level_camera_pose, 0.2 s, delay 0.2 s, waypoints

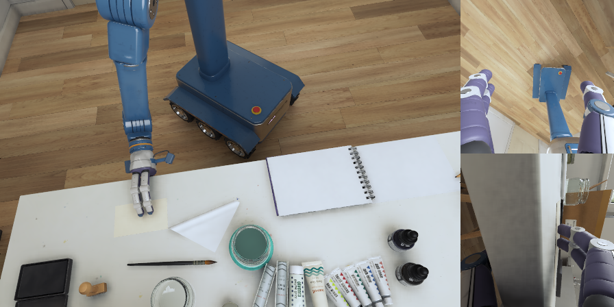R -258 687 221, 18 28 -94, 4 -96 -28, 57, tips 0 -38 145, 12 37 146, -12 37 147. L 481 243 895, 0 100 0, -62 0 -79, 126, tips 0 75 145, 12 -74 147, -12 -74 147. Camera 661, -7 88 47, 100 8 0
R435672305518528406504404472057t500500500i500500500m500500500 L620561474500600500438500421126t500500500i500500500m500500500

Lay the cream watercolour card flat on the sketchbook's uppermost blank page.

R434673313517528406504404472056i500499500m500499500
